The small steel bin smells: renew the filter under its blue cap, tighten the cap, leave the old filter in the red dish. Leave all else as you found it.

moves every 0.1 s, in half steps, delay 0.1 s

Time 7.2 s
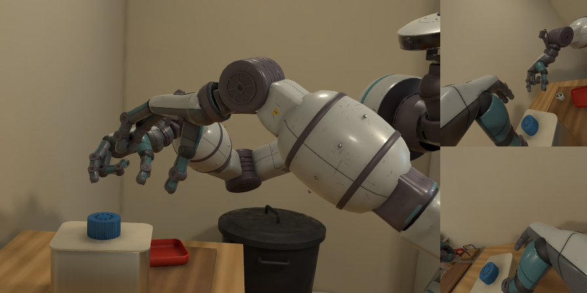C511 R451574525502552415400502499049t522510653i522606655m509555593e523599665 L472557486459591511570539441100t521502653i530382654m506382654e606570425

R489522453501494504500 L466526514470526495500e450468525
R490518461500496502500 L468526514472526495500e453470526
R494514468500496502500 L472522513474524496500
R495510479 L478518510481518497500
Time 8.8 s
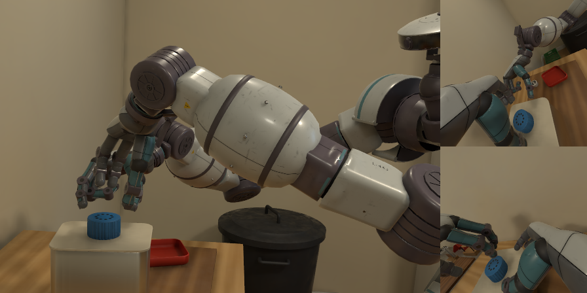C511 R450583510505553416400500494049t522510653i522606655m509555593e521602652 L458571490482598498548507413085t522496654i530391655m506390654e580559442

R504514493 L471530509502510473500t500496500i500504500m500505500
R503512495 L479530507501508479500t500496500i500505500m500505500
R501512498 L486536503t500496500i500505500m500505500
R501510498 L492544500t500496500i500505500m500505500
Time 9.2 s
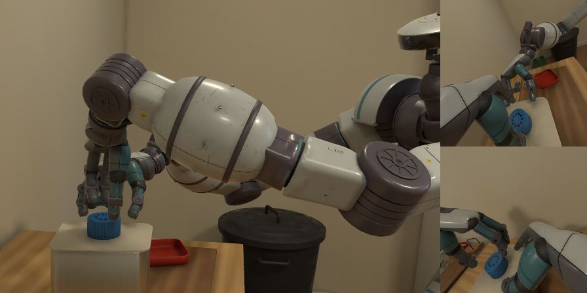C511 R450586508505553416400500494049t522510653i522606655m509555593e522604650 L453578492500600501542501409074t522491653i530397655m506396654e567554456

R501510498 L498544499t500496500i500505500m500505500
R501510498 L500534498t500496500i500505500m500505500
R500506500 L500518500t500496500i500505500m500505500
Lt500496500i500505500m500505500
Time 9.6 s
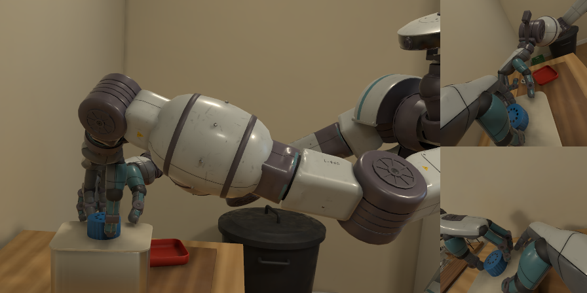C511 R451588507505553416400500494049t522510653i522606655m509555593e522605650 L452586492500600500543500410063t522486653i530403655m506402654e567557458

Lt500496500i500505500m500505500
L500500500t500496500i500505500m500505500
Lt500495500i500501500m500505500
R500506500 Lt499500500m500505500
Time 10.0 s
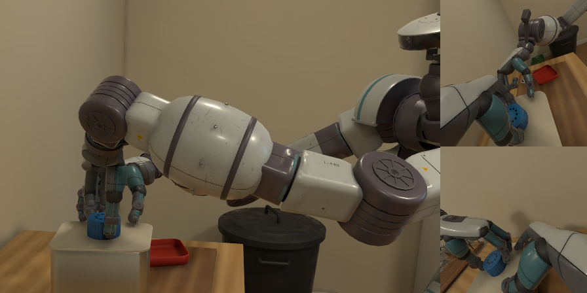C511 R450588508505553416400500494049t522510653i522606655m509555593e522605650 L452586492500600500543500410054t522483654i530408655m506409655e567558458

R500512500 Lt500495499i500505499m500501499
R500516500 Lt501485498i500512498m500504498
R500516500t498499500 Lt502475496i500517497m500507498
Ri499500500 Lt502473495i500518496m500508498
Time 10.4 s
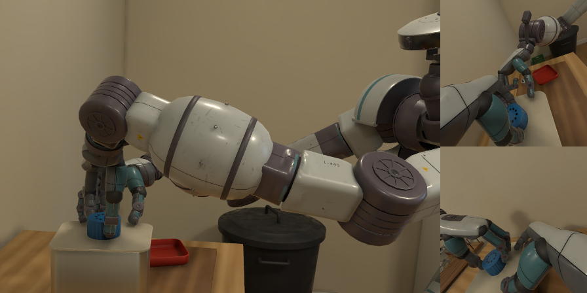C511 R450589508505553415400499494049t524510653i523606655m509555593e523606651 L452586492500600500543500410052t521481653i530409655m506410654e567558458

Rt496499500i498500500 Lt502472495i500519496m500509498
Rt495499500 Lm500510498
Rt494499500i497500500 Li499519496
R499514496 L500500498500494498500e504494493
R499516496t493498500 L498500499500464498500e527504467
R500518498t493498499i497501499 L498500499500432500500
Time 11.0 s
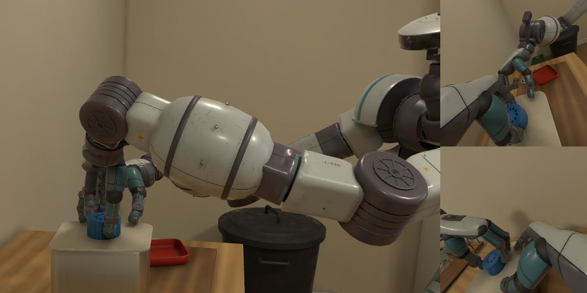C511 R450589508505553415400499494049t524510654i522606655m509555593e523606651 L452586492500600500544500410050t521481653i530410655m505411655e567558457

Rt492498499 L497500497500416502500
Rt492498499 L497500497500414502500
R500516498i497500500 L497500497500414500500
Rt491498499 L497500497500412500500
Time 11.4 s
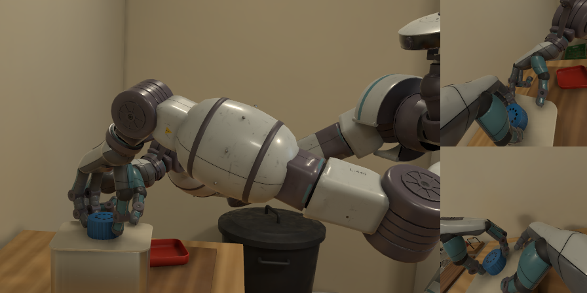C511 R451589508505552415400499494049t524511653i522607654m509555593e523606651 L452586492500600500583500445050t520481653i530410655m505411655e576561447

Ri497500500 L498500499500412500500
Rt491497499i497500500 L498500499500410500500
Rt490497499 L498500499500406500500
L498500499500400500500
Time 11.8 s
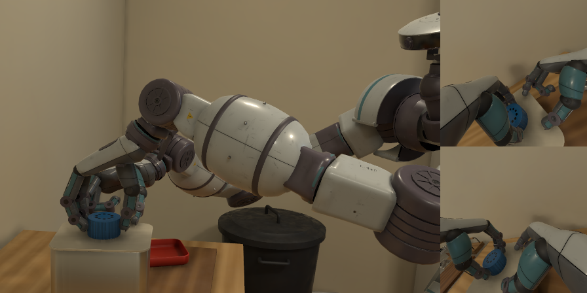C511 R451589508504552415400499494049t523511653i521606655m509555593e523606651 L452586492500600501600500504050t521481653i530410655m505411655e578559444

L498500499500392498500
L498500499498388499500t504472495m501509497
R498516499t490497499 L498502499498386499500e427478590
Ri498500499 L498502500497388497500e434446590
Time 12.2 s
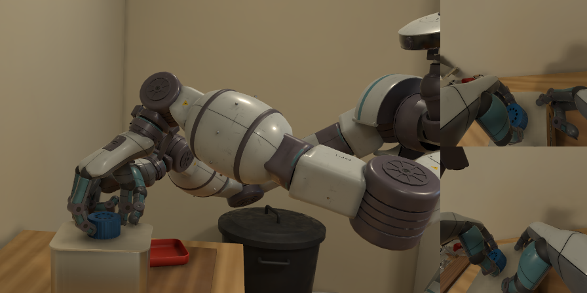C511 R451588508504552415400499494049t522510653i521606655m509555593e523606651 L452586491499600501571499571050t521481653i530410655m505411654e569558454

Rt490497499 L499502502499396496500e438420590
L499502502499414496500e452420580
Rt490496500 L498500500498450499500
L498500500498482499500
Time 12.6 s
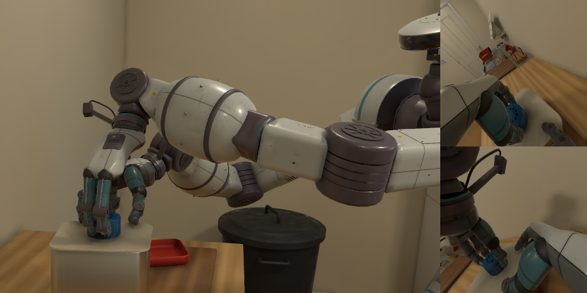C511 R451588508505552415400500494050t522510653i521606654m509555593e523606650 L452585491499600501506499600050t521481653i530410655m505411654e558545471

hold
Rt489496499i499500500 L496502501501500498500
hold
Rt489496498
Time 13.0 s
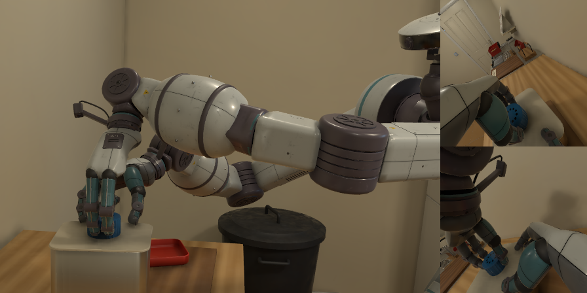C511 R450588508505552415400500494049t522510654i521606654m509555593e523606651 L452585491500600500498500600050t521481653i530410655m505411654e557544473

Lt503480497i499513497m501506498
Lt501494500i500504500m500502500e500488500
Lt500501500i500499500m500499500
Ri500500501 L499502502500502500500e503482495
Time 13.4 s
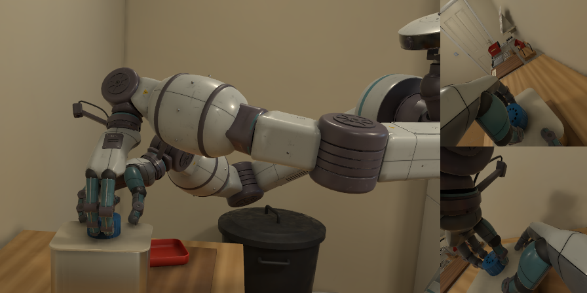C511 R450588508504552415400500495050t522510653i521606654m509555593e523606650 L452585491500600500498500600051t521481653i530409655m505410654e557543474

Lm500499500e503480495
L499502502500502500500t500501500i500500499
Lt500504500i500498500m500497500e503484497
L498504500502502500500t500506500i500492500m500491500
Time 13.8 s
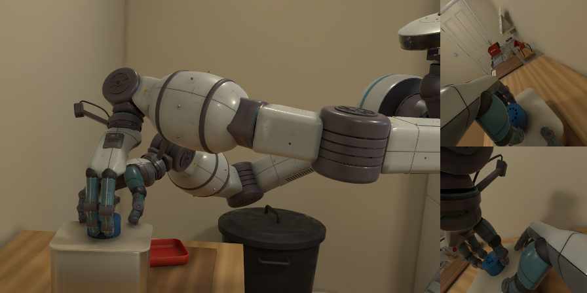C511 R450588508504552415400500495050t522510653i521606655m509555593e523606650 L452585491500600500499500600055t521482653i530406655m505408655e557539473

Rt494500500 L498502500502512500500t500503500i500492500m501491500e509482485
Rt498508500i500495500m500500498 L498504499500544500500t500499500i500495500m501495500
Rt500514499i501489499m500499496 L498500499500576500500i499500500e545488423
Rt500519499i501485499 L500504498500600500500t500498500i500502500m500501500
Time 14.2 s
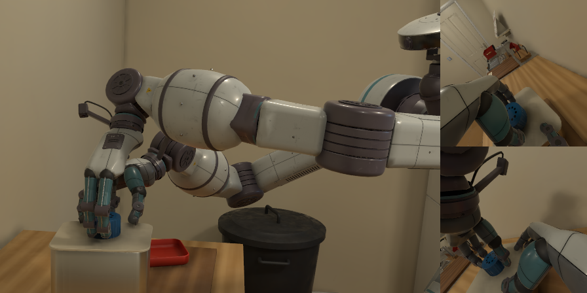C511 R450589508504552415400500495049t523510653i522605655m509555592e523606650 L452585492500600500512500599067t521486653i530398655m506399655e559536469

Rt498512499m500500496 L500502498500610500500
R500514498t497501500i499495500m500500496 L500500498502616500500t500499500
Rt497495500i499502500m500500496 L500502500502614500500
R500516498t497492501i498505500m500500496 L500502498502604501500e557528437
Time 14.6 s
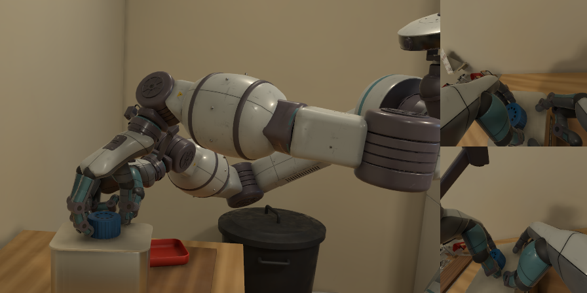C511 R450589508504553415400499495030t525524653i524595655m509554587e523606651 L452586492501600499577500564064t521484653i530400655m506400655e572538450

Rt497491501i498506500m500500496 L498502500502594501500
R500516498t496491500i498508500m500501498 L496500499504588501500
Rt496492500m500500501 L496502499504582501500e513528486
Rt496493500i498508500m500500503 L495504497504580501500
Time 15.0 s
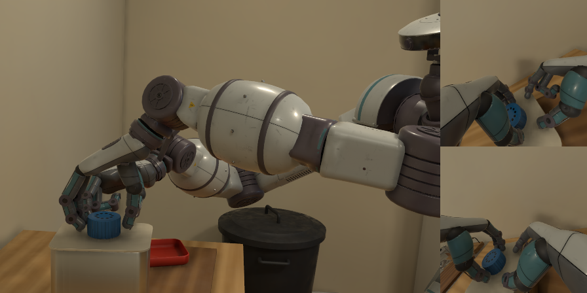C511 R451589508504553415400499494036t525519653i524596655m509554582e523607651 L452586492501600498600499500064t521484653i530400655m506400655e580543441

R498518499m500500504 L496502499502580501500
Rt496494500m500500504 L496506499502580500500
Rm500500503 L496502499502578500500
Rm500500503 L496504499501580498500e453512553
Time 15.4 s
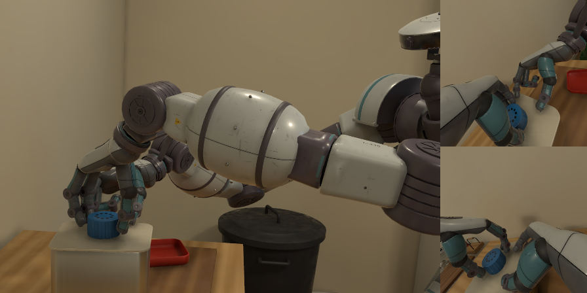C511 R451589508504553415400499494040t526516653i524598655m509554587e523606651 L452585492500600499584500446064t521484653i530400655m506400655e579549443

L496504499500582498500
Ri498507500 L496504501500562500500
Rm500500501 L496504501502530500500
hold
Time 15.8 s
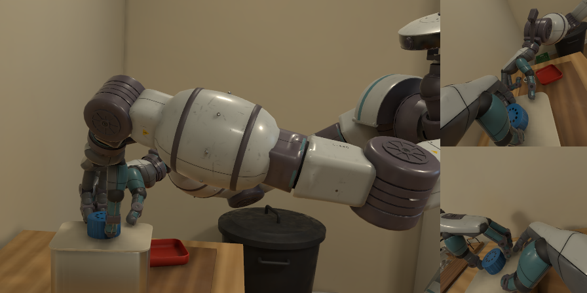C511 R451589508504552415400499494041t526515654i524598655m509554589e523606651 L452586492499600500545501411064t522485653i530400655m506400655e569550454

L498502499500500498500
Li500501500m500501500
Lt500501500i500504500m500505500
Rm500500501 L498504499497498497500i500505500m500505500
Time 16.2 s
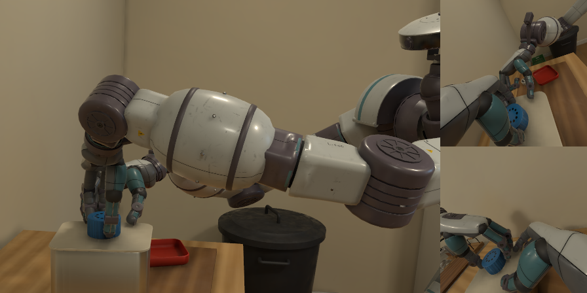C511 R451589508504552415400499494041t526515654i524599655m509554590e523607651 L452586492500600500543501410064t521485653i530400655m506400655e568550455

Li500505500m500506500
L496502499500498498500i500506500m500506500
L495502497500498500500t500497500i500502500m500501500
L498502499500498500500t500499500i500501500m500501500
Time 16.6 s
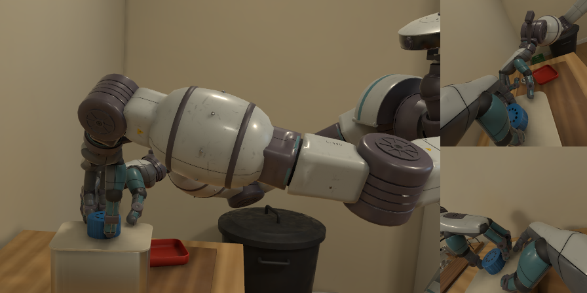C511 R451589508504552415400499494041t526515654i524599655m509554591e523607651 L452586492501600499544499410058t521485653i530407655m506408655e568550456

L498504499500498500500t500496500i500501500m500501500
L498504499500496500500i500503500
L498504499500474500500t500492499i500506499m500503499e520500472
L496502499500442500500t501488499i499509499m500504499
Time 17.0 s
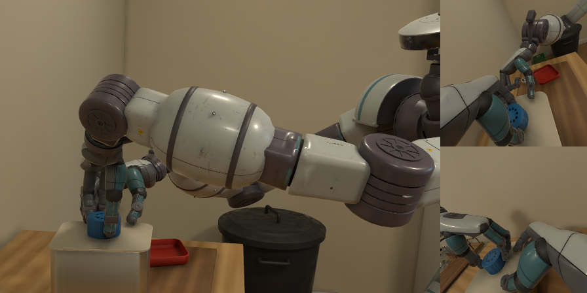C511 R451589508504552415400499494041t526515654i524599655m509554591e523607651 L452586492501600499545499411054t521483653i530408655m506409655e568550455

L497502497500422502500t501488499e554490435
L497502497500418502500t501487498i499510498m500504499
L498502499500420502500m500504499
L496502499500420502500t501488499
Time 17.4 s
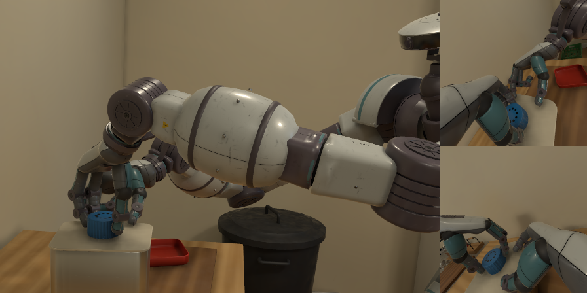C511 R451589508504552415400499494041t526515654i524599655m509554591e523607651 L452586492501600499581498442052t521481653i530408655m506410654e577548444

L498502499500420502500
L498502499500418502500
L498502499498414500500
L498502499498410500500
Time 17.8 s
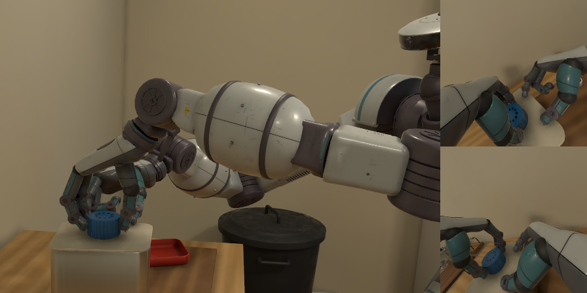C511 R451589508504552415400499494041t526515654i524599655m509554591e523607651 L452586492501600500600499495051t521481653i530409655m506411654e580543441

L498502499498406500500
L498502499498396500500e445480561
L498502499498388500500
L498502499496386499500e430484593
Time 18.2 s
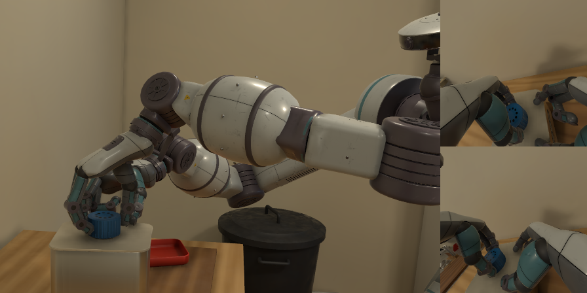C511 R451589508504553415400499494041t526515654i524599655m509554591e523607651 L452585491501600501581499559051t521481653i530409655m506411654e573539448

L498502499496390499500
L498504500496398499500e435482605
L498504500498420499500e452468588
L498502500497456497500
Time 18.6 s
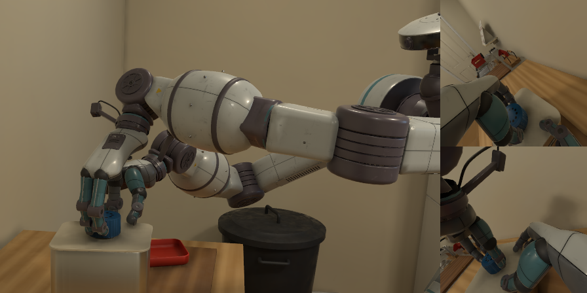C511 R451589508504552415400499494041t526515654i524599655m509554591e523607651 L452585491500600501517499599051t520482653i530409655m506411654e560537467

hold
hold
hold
hold
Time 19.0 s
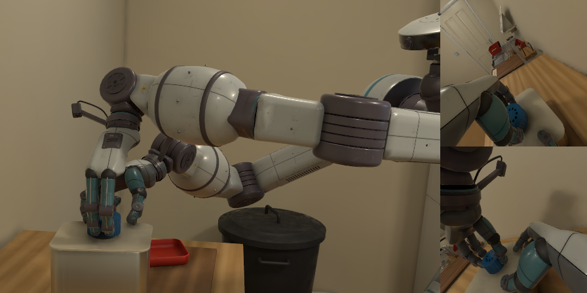C511 R451589508504552415400499494041t526515654i524599655m509554591e523606651 L452585491501600500497500600051t520482653i530409655m506411654e557534474

L496504501
L494506499
hold
hold
Lt503488499
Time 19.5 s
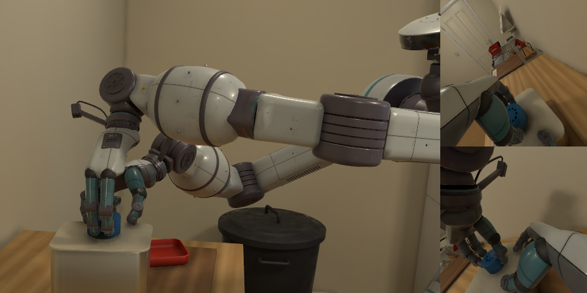C511 R451589508504553415400499494042t526515654i524599655m509554591e523606651 L452585491501600500498500600051t520482653i530409655m506411654e557534474

Lt501494500i500504500m500502500
L494506501498502500500t500501500i500499500m500499500
hold
L496506501500502500500t500501500
Lt500501500i500499500m500499500
L498504500500508500500t500502500m500499500
